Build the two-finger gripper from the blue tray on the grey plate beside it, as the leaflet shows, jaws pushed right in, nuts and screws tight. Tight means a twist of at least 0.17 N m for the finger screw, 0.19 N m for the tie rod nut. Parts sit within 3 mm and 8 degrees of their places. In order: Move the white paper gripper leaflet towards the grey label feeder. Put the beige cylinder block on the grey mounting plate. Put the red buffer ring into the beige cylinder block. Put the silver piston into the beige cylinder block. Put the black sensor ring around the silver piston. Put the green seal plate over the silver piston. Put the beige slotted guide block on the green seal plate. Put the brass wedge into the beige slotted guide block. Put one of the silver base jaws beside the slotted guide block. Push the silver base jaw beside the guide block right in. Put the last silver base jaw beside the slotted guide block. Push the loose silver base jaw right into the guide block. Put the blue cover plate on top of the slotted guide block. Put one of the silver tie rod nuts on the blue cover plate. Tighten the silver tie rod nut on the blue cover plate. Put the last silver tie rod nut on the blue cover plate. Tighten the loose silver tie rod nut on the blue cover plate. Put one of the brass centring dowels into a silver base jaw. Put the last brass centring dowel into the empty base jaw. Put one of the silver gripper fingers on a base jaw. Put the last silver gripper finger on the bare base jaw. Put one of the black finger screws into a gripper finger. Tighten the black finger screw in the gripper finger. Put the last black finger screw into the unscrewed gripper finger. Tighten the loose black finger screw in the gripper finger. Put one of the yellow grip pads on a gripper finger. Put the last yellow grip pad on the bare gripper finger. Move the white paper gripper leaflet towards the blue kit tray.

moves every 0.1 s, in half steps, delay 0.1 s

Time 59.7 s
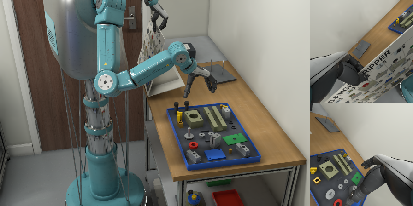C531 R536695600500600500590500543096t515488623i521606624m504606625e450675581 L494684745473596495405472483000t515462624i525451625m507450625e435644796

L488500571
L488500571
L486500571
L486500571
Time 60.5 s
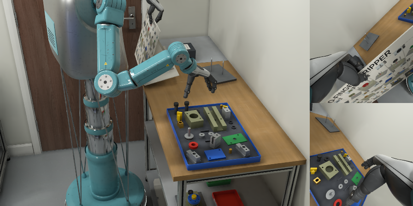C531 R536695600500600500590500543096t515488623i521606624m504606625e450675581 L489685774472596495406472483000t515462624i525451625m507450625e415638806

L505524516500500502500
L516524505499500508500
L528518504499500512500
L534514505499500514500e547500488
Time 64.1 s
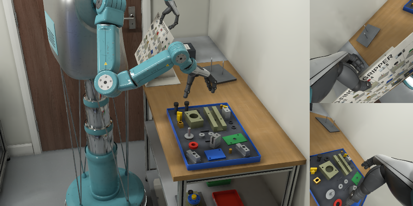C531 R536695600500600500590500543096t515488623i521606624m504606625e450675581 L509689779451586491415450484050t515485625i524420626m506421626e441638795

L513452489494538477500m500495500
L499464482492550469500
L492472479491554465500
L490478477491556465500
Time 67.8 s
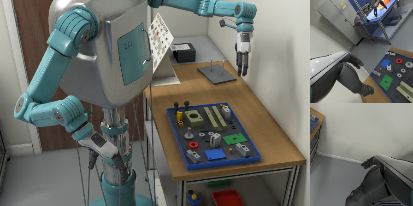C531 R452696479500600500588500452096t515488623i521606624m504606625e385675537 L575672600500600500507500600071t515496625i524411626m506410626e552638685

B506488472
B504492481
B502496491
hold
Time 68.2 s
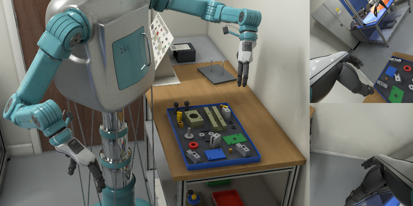C531 R441696474500600500584500446096t515488623i521606624m504606625e380675537 L573672585500600500514500599071t515496625i524411626m506410626e556638675

hold
hold
hold
hold
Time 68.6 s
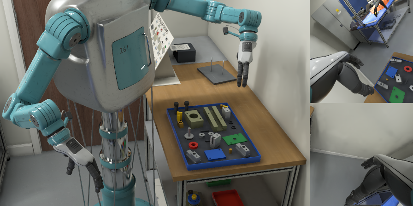C531 R441695474500600500584500445096t515488623i521606624m504606625e380675537 L573672585500600500514500599071t515496625i524411626m506410626e556638674

hold
hold
E503501
E518504
E546510
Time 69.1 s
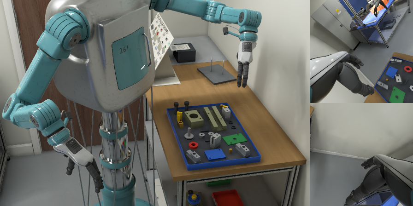C531 R441695474500600500584500445096t515488623i521606624m504606625e380675537 L573672585500600500514500599071t515496625i524411626m506410626e556638674

E579517
E609523
E631528
E640530
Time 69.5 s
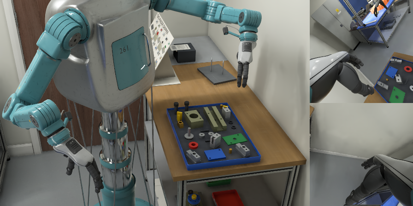C531 R441695474500600500584500445096t515488623i521606624m504606625e380675537 L573672585500600500514500599071t515496625i524411626m506410626e556638674

E637529
E621526
E594520
E558513
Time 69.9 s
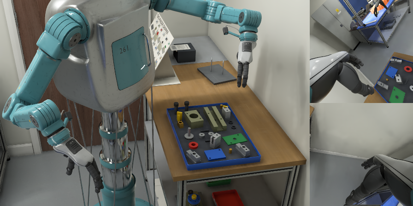C531 R441695474500600500584500445096t515488623i521606624m504606625e380675537 L573672585500600500514500599071t515496625i524411626m506410626e556638674

hold
hold
hold
hold
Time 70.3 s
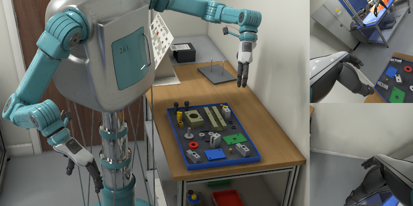C531 R441695474500600500584500445096t515488623i521606624m504606625e380675537 L573672585500600500514500599071t515496625i524411626m506410626e556638674

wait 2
L493502509500508500500
L481508521500516500500
L465536541500530500500
L453566558500542500500
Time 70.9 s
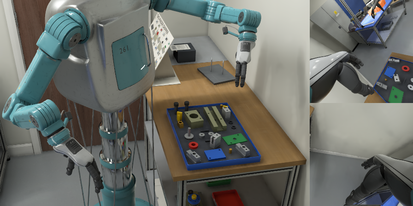C531 R441695474500600500584500445096t515488623i521606624m504606625e380675537 L570674588501600500522500597071t515496625i524411626m506410626e555639678

L446586565500548500500
L445590567500548502500
L445592567502548502500
L443592566502550500500
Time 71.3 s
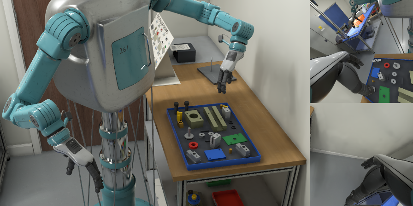C531 R441695474500600500584500445096t515488623i521606624m504606625e380675537 L559691601500600499554500584071t515496625i524411626m506410626e549645687

L444592564500550500500
L446592565500548500500
L448594565502548500500
L448594563502548500500
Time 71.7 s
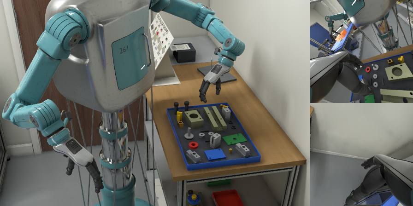C531 R441695474500600500584500445096t515488623i521606624m504606625e380675537 L547711615500600499580500560071t515496625i524411626m506410626e544650692

L449590559500546500500e485520506
L453584554500540500500
L470568538500528500500
L483548520502514500500
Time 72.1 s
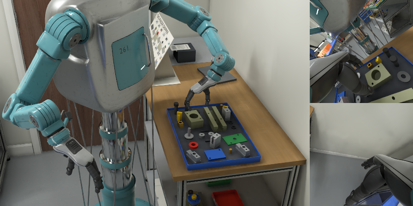C531 R441695474500600500584500445096t515488623i521606624m504606625e380675537 L537730627500600500595500532071t515496625i524411626m506410626e541655693

L495526507
L498510500500502500500
hold
L500498500
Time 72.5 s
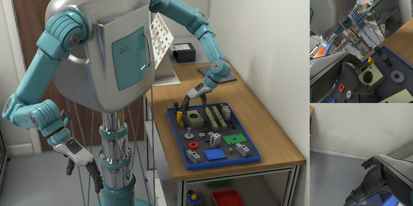C531 R441695474500600500584500445096t515488623i521606624m504606625e380675537 L536735629500600500596500528071t515496625i524411626m506410626e541656692

hold
hold
hold
hold
Le483518504
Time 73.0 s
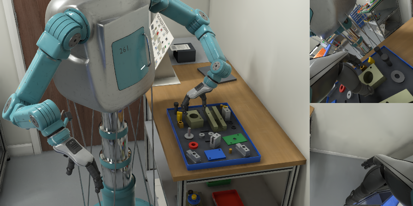C531 R441695474500600500584500445096t515488623i521606624m504606625e380675537 L536734629500600500596500528071t515496625i524411626m506410626e541656692

Le469534503
Le465538503
Le466536499
Le464538497
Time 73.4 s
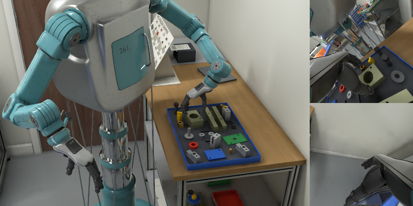C531 R441695474500600500584500445096t515488623i521606624m504606625e380675537 L536734629500600500596501528071t515496625i524411626m506410626e536662693

Le462538494
Le463538490
Le463536488
hold
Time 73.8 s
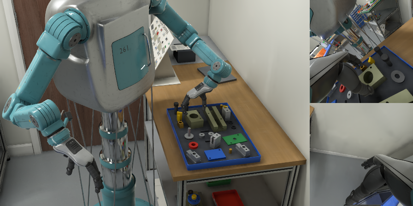C531 R441695474500600500584500445096t515488623i521606624m504606625e380675537 L536734629499600500596501528071t515496625i524411626m506410626e526671691

hold
hold
L496520497
L494538497500498498500
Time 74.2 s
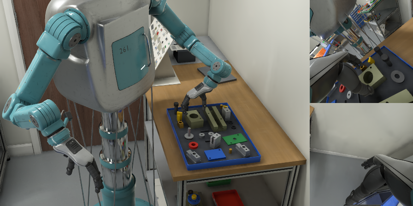C531 R441695474500600500584500445096t515488623i521606624m504606625e380675537 L536735629500600500596500528071t515496625i524411626m506410626e525672690

L494542499
L498534500
L500520500
hold
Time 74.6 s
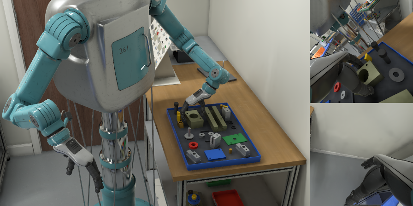C531 R441695474500600500584500445096t515488623i521606624m504606625e380675537 L535743628500600500596500529071t515496625i524411626m506410626e524674688

hold
L500500500
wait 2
Lt500497500i500503500m500505500
hold
Lt500497500i500504500m500505500
Lt500497500i500504500m500505500
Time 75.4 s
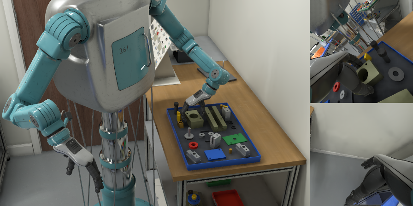C531 R441695474500600500584500445096t515488623i521606624m504606625e380675537 L535743628500600500596500529065t515494625i524414626m506415626e524674688

Lt500497500i500504500m500505500
Lt500497500i500504500m500505500
Lt500497500i500504500m500505500
Lt500497500i500504500m500500499
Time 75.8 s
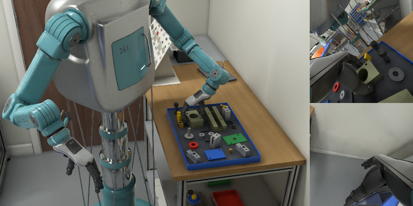C531 R441695474500600500584500445096t515488623i521606624m504606625e380675537 L535743628500600500596500529056t516491625i524419626m506420626e524674688

Lt500501500i500505500
Lt500497499i500502499m500503499
Lt500486499i500506499m500509499
Lt501475497i499510499m500513498
L500486500t502473496i499512498m500513497
L500460500t502472495i499514498m500515496
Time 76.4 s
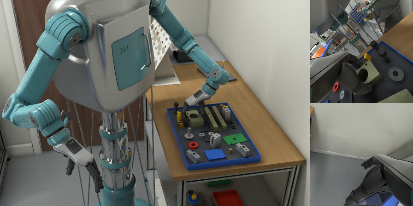C531 R441695474500600500584500445096t515488623i521606624m504606625e380675537 L535743628501600500596500529053t515489624i524421625m506421625e524674688

L509436509500492500500
L522420526500478500500e501472547
L539426550500458500500
L556446571500440502500
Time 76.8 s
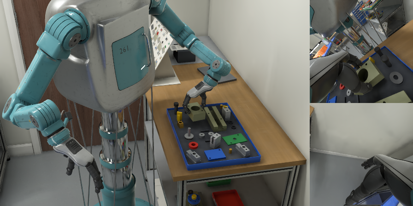C531 R441695474500600500584500445096t515488623i521606624m504606625e380675537 L538729632501600500592499540052t516488625i524421625m507421625e524668698

L566466585500428502500
L567472589500424500500
L563474592500424498500
L559474592500426498500
